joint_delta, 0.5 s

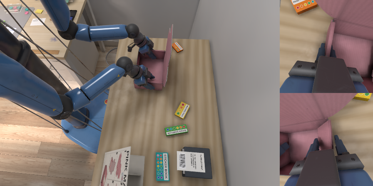R joints -41 -2 94 -21 -64 51, 459 18 793, 55 5 -83, -6 -99 -10, 54. L joints 4 -10 97 7 -56 -14, 482 223 767, 52 -6 -85, -13 -99 0, 14. Torso joints 708. Base. Camera 430 -447 1591, -4 45 -89, 100 -1 -5

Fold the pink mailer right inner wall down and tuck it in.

R483518460446461540446 L499498481505532499496 T499 B500500500
